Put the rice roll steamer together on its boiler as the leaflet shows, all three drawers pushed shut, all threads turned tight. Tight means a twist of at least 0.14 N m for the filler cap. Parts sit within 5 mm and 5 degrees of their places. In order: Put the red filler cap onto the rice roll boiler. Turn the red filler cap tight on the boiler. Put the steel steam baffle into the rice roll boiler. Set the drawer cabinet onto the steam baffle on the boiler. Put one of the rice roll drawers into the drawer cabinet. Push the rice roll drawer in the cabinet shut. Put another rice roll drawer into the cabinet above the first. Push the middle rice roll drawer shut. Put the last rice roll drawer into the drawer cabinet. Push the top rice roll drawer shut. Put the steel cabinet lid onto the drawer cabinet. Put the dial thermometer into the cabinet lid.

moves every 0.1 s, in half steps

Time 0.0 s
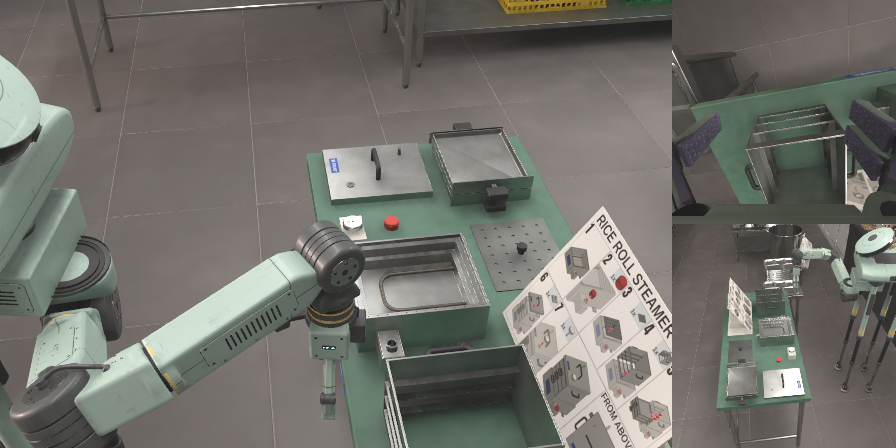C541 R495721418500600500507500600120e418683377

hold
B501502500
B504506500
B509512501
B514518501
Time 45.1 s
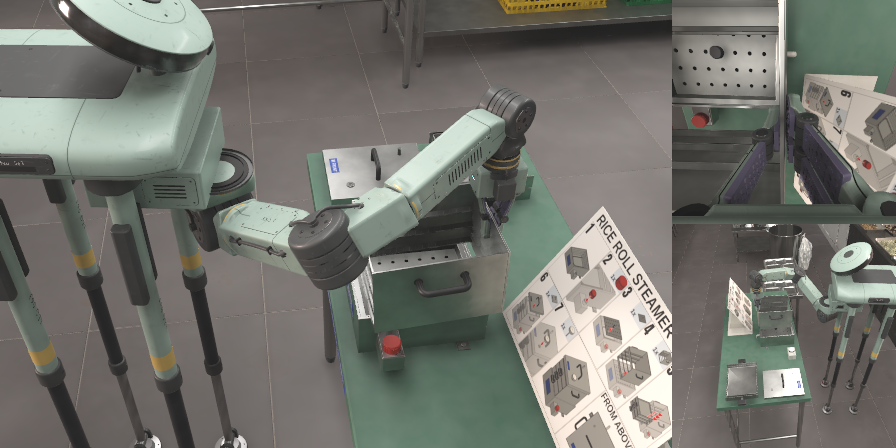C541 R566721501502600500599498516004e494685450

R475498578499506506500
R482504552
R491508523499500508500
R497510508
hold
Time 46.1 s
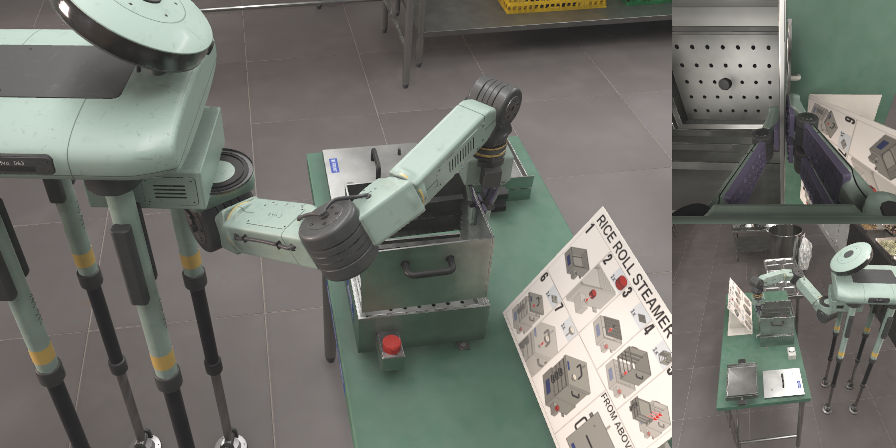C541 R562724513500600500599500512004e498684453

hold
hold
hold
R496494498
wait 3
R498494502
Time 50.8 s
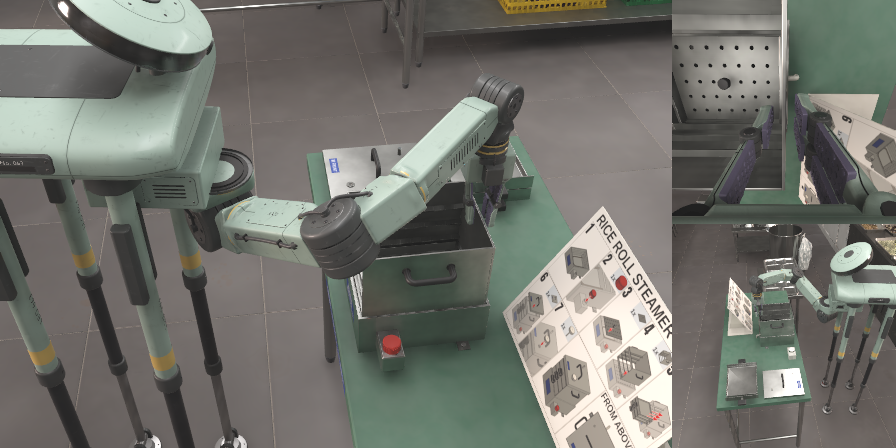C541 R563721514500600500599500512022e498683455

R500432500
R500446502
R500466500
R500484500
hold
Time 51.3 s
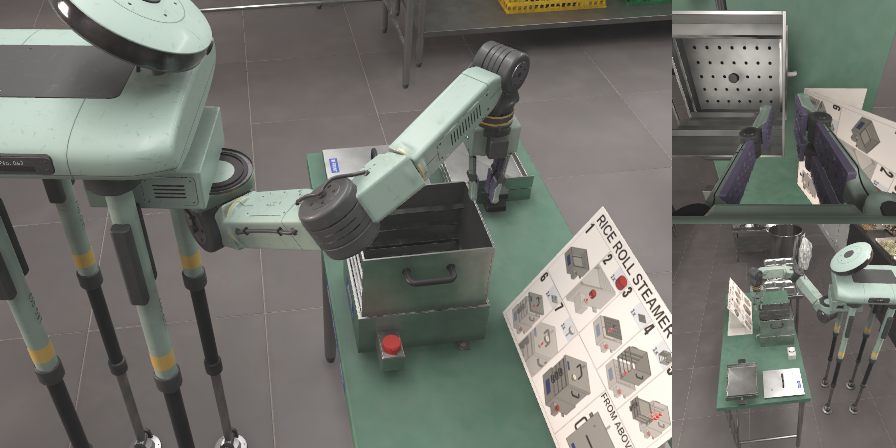C541 R563709514500600500599500512022e498678458

R500500500
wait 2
B499502499
B498505496
B496508493
B495512490
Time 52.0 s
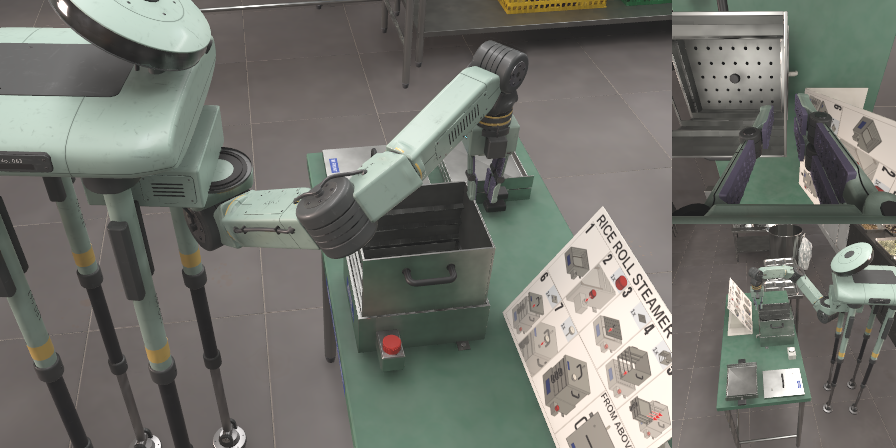C541 R562709514500600500599500511022e497678459

B493515487
B492519484
B491522482
B490525480
B488527478
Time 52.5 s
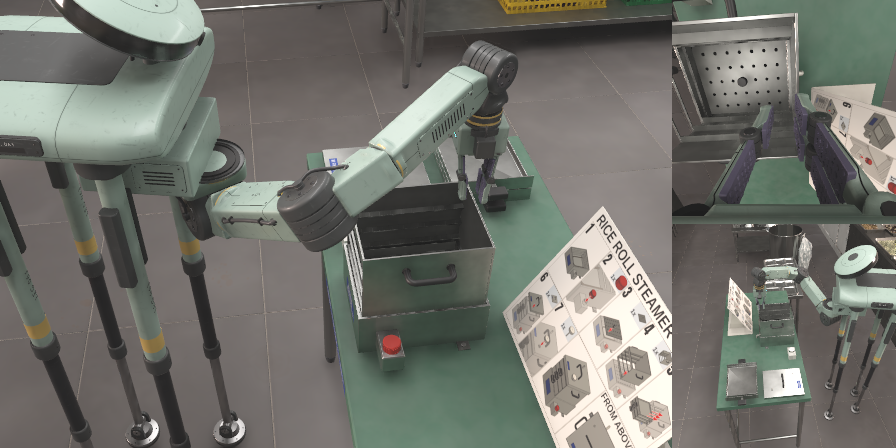C541 R558709514500600500600500505022e489678463

B487531475
B486533473
B485535471
B485537470
B484538468
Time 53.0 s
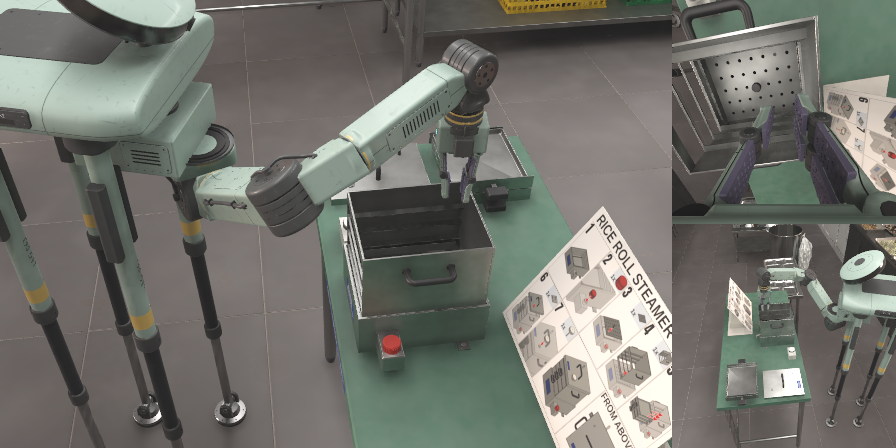C541 R550708515500600500600500494022e476678472

B484540467
B483542466
B482543464
B482544464
B482544464
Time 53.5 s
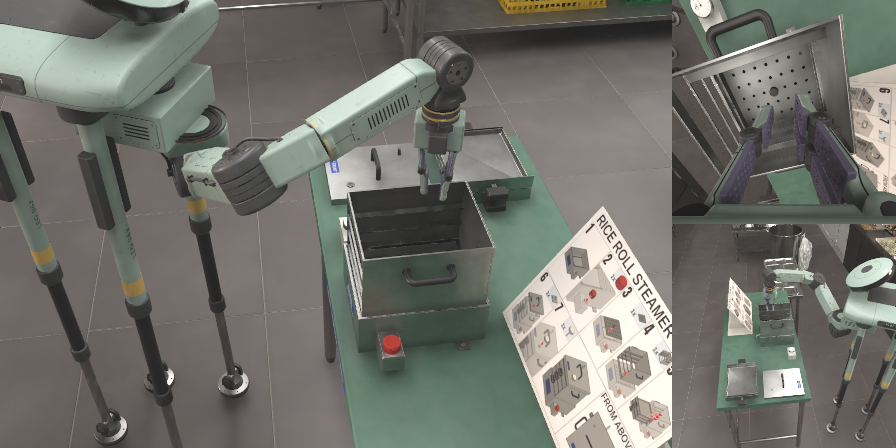C541 R540708517500600500598500481022e462678485

B482545463
B482544464
B482544464
B482544464
B482544464
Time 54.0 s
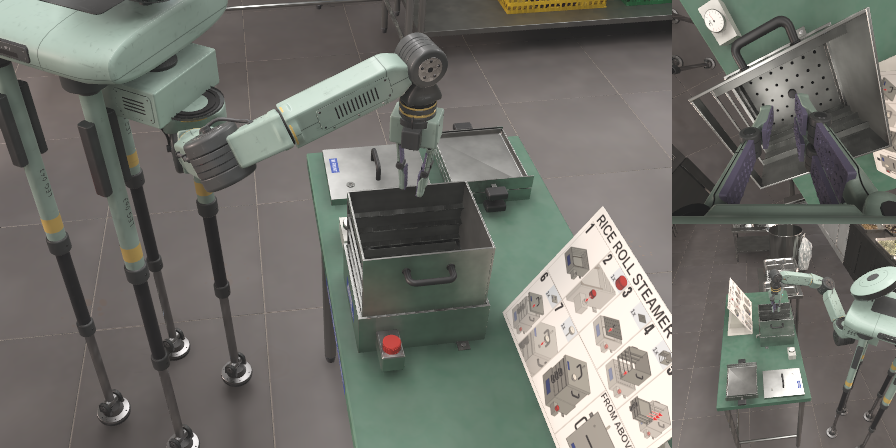C541 R531709521500600500595500467022e449678500

B483541466
B483540467
B484539468
B485537470
B485535471
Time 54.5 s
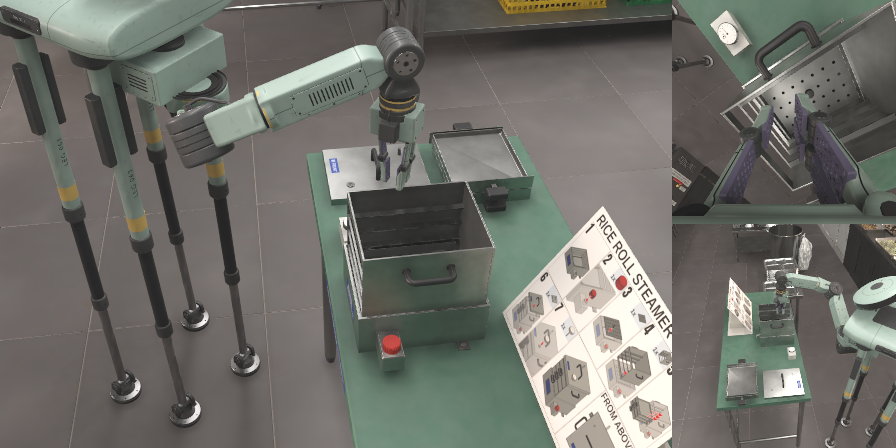C541 R523708526500600500590500456022e439678515

B486532474
B488529476
B489527477
B490525479
B491521483
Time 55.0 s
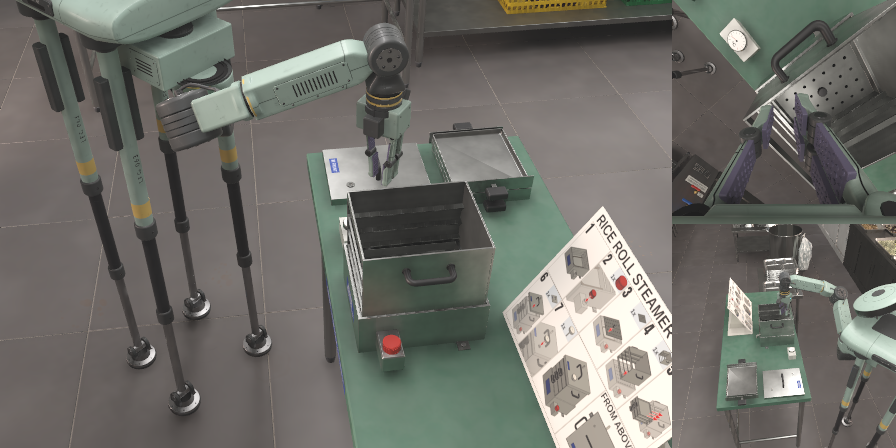C541 R518709529500600500585500448022e433678527

B492517486
B493514488
B495511490
B497508493
B498505496
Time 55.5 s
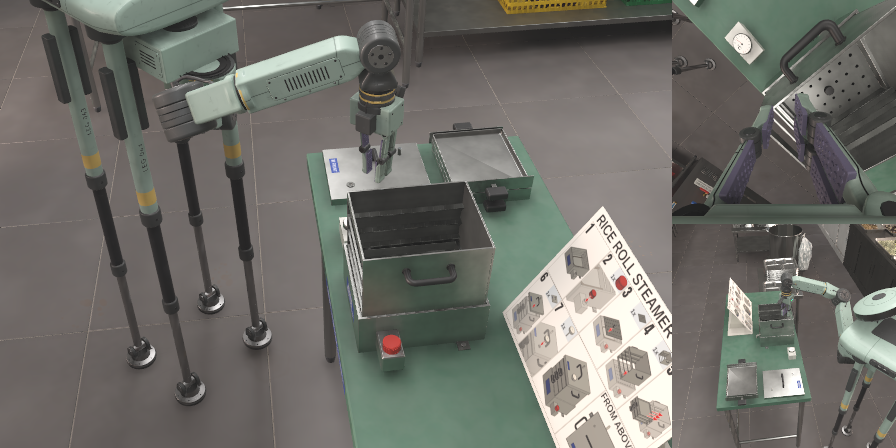C541 R515708531500600500583500444022e430678533

hold
hold
hold
R511504509
R528508522500502500500
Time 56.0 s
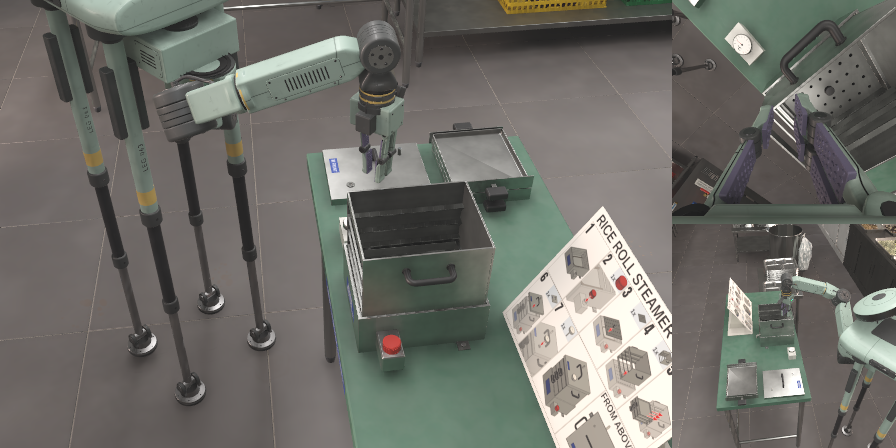C541 R516709532500600500583500444022e431678533

R549514542500508500500
R564520558500514500540
R575524570500520500540e577516505
R579528572500526500540e583520508
R580538566500528500540e577512517
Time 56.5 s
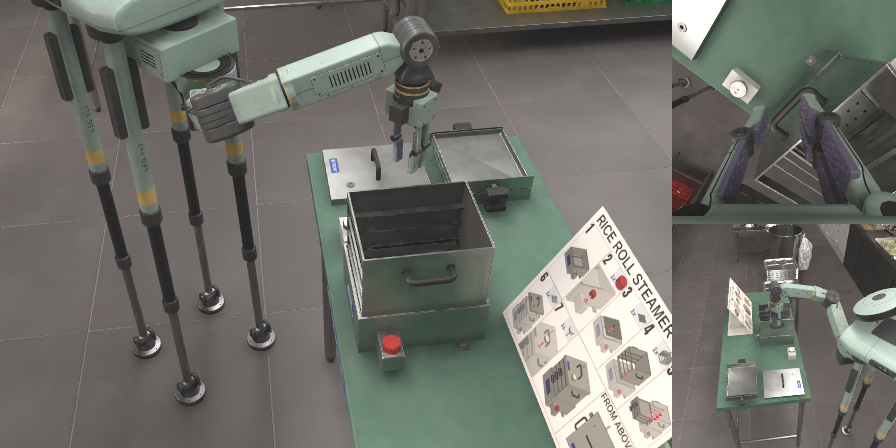C541 R534715548499600500573501432038e449680535

R581542563499528498500
R579546562500528497500
R579550557500528497500
R580552556499530498500
R580552556499530498500
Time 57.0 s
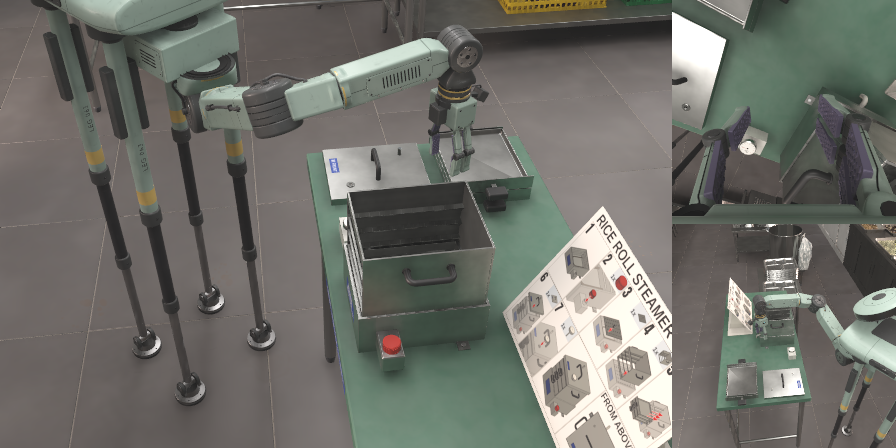C541 R556728565499600500551500414070e471683543

R580554556500530497500
R582556555500530497500
R580554552499528498500
R578554553499528498500
R577556554500528497500
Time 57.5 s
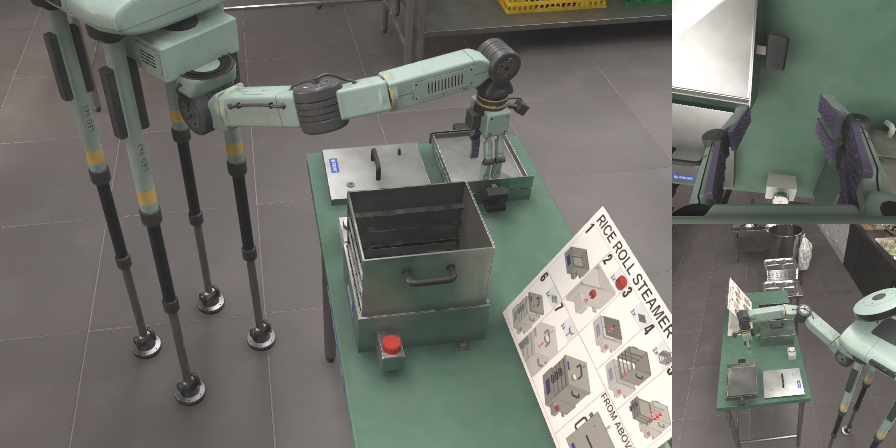C541 R579743580499600500526500403070e492692558

R568554545500524497500
R548546530499518498500
R524534513
R508516501500502497500
hold
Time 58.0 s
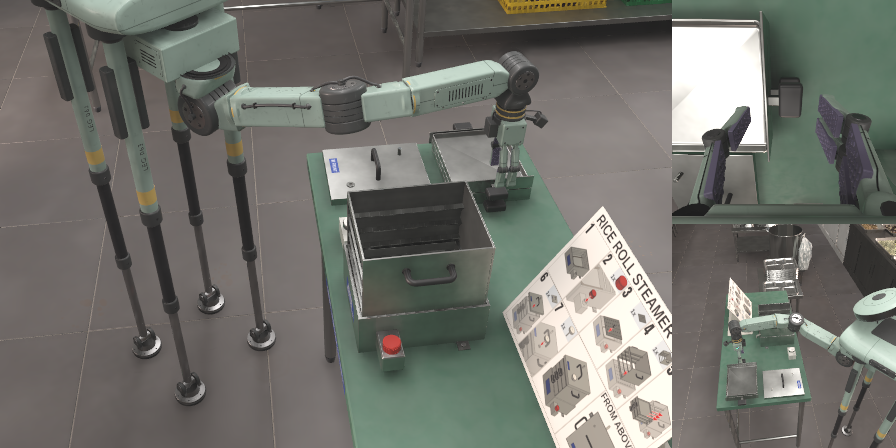C541 R589753587499600500513500401070e502699568

R500500500
hold
R500502500
R499510498
R497522500
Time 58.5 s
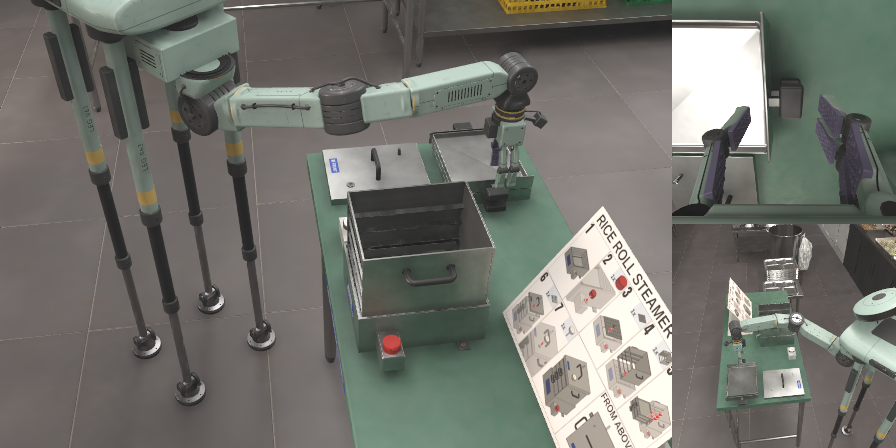C541 R589754587500600500513500401070e501699567

R497538500
R497548502
R498546501
R500536500
R500524500
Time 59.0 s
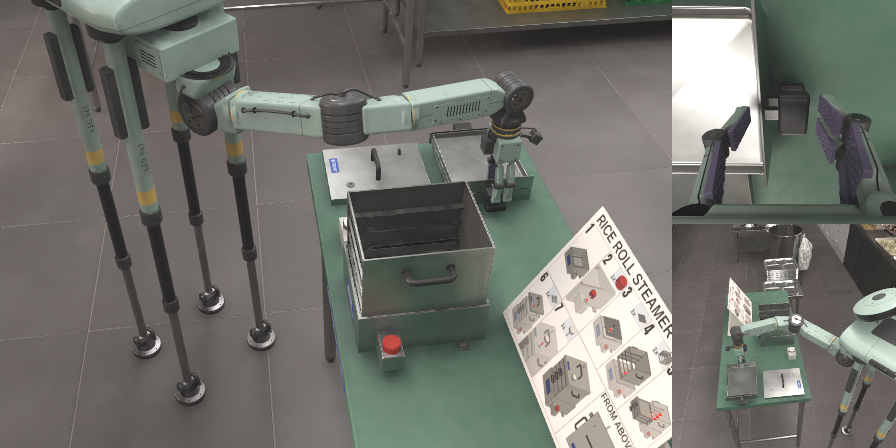C541 R589765588500600500513500401070e501704565

R500512500
R500506500
hold
R500500500500500500460
R500500500500500500460
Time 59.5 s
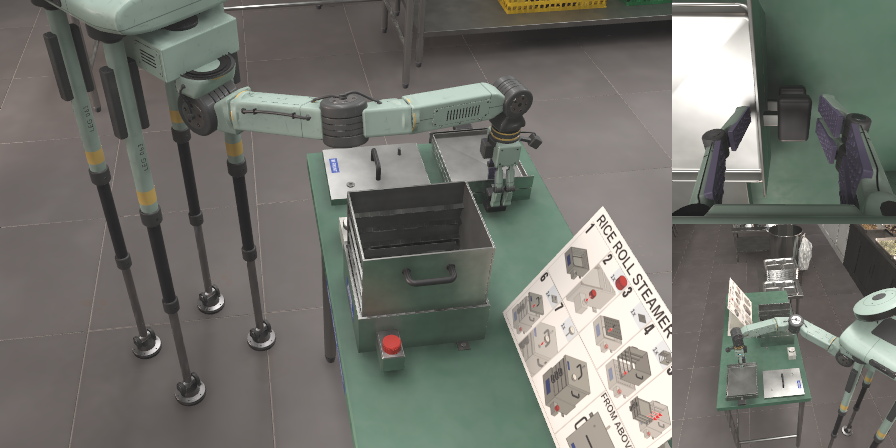C541 R589767588500600500513500401069e501705564

R500500500500500500460
R500500500500500500460
R500500500500500500460
R500500500500500500490
R500500500500500500490
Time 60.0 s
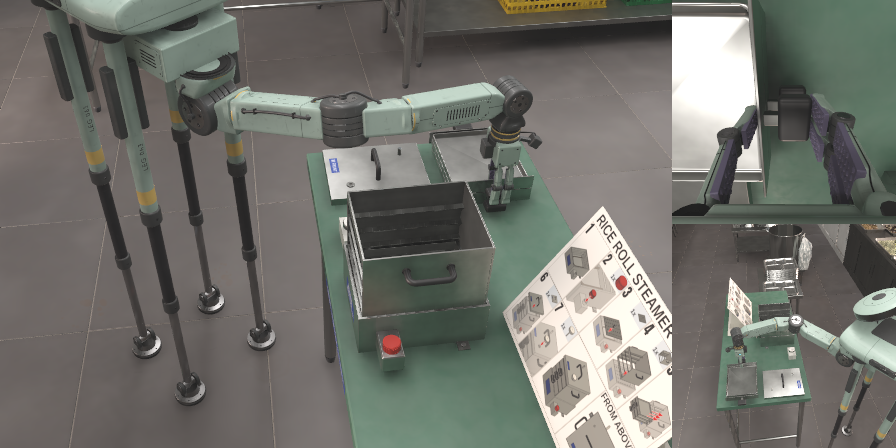C541 R589767588500600500513500401051e501705564

R500500500500500500490
hold
hold
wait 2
R500486500
R500472500
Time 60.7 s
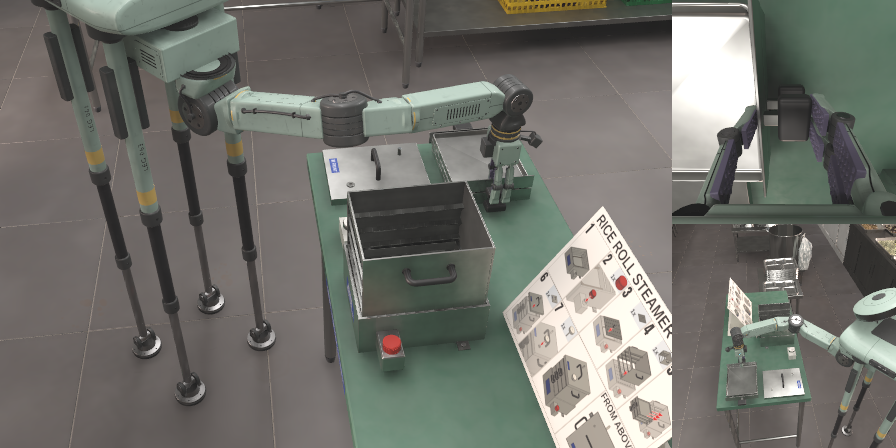C541 R589765587500600499513499401051e501704565

R498460501
R492456499
R472462491503504500500
R449474482503506500500
R423478470503508500500
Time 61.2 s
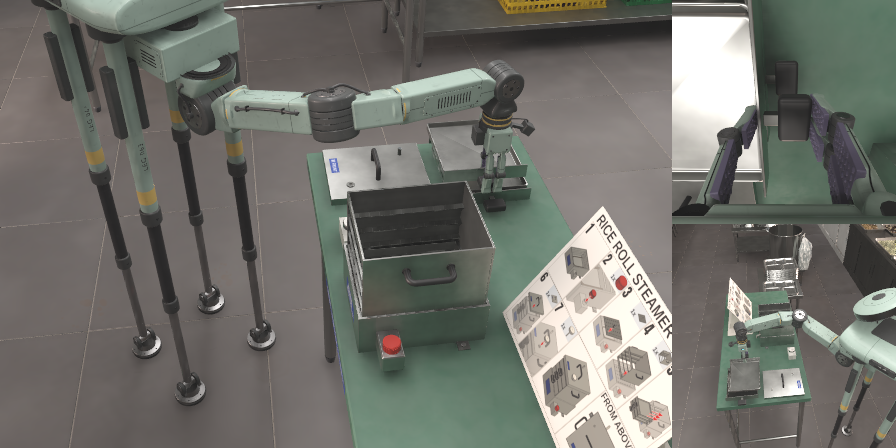C541 R583757586501600499510499401051e496698560

R406476466503510500500
R400480465504512502500e417480426
R400482465502510503500e418496431
R399484463502510503500
R399482463504510502500e411502442
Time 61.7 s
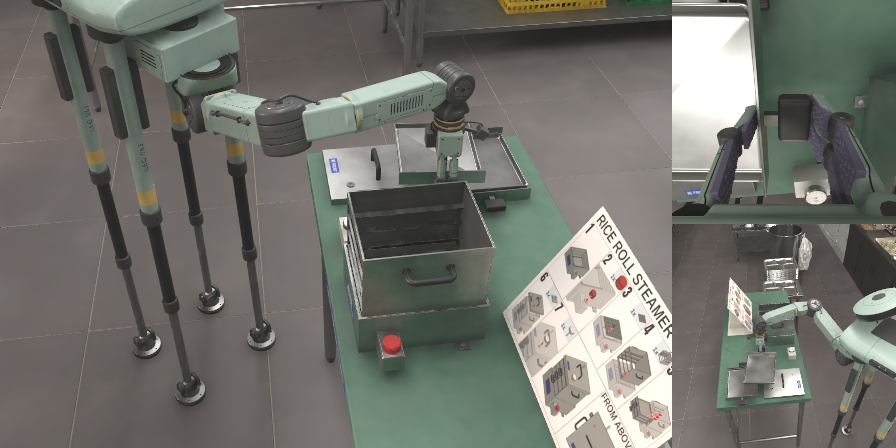C541 R553752575501600499500499400051e473692540

R396482463504510502500e410516444
R399484463502512503500e409510454
R398484462502512503500
R399482460503510500500
R399482460503512500500
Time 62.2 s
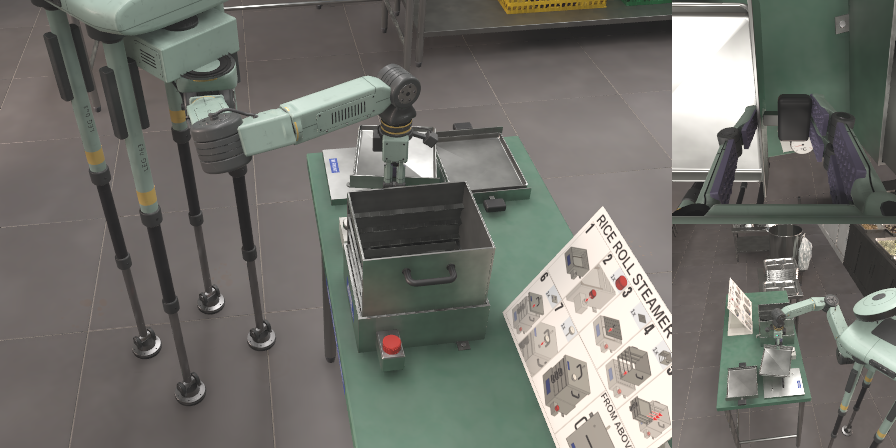C541 R525747565501600499490499401051e445692528

R400484458502512503500
R399486456502514503500
R400486455503514500500
R401488452503514500500
R404490453504516502500
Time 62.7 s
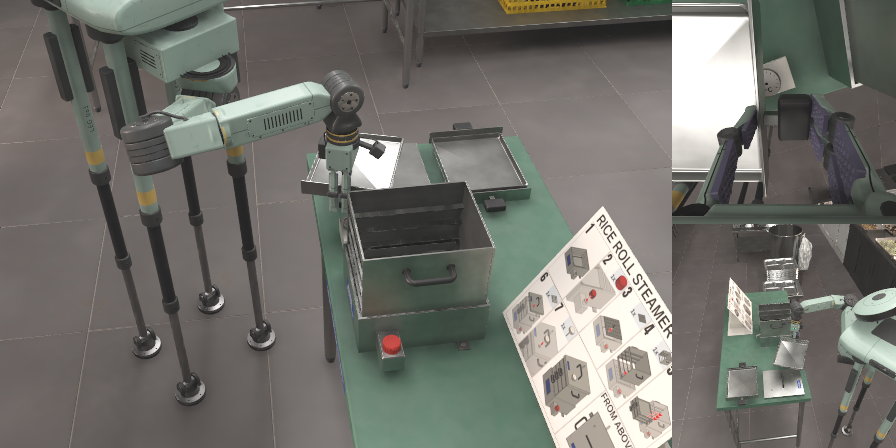C541 R498744553501600499477499403051e414692527

R406490449503518500500
R403492445503516500500e388506532
R405494444501516502500
R406494441501518502500
R410498444503518500500
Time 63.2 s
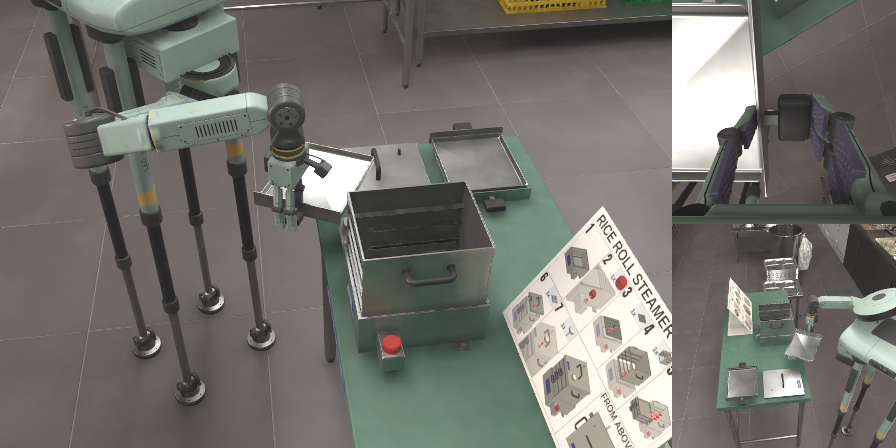C541 R472742538500600500462500407051e385695536

R407500440503518500500
R408502437500518500500
R413504438500520500500e430506554
R414506436503524500500e441486558
R418506431503528500500e451494549
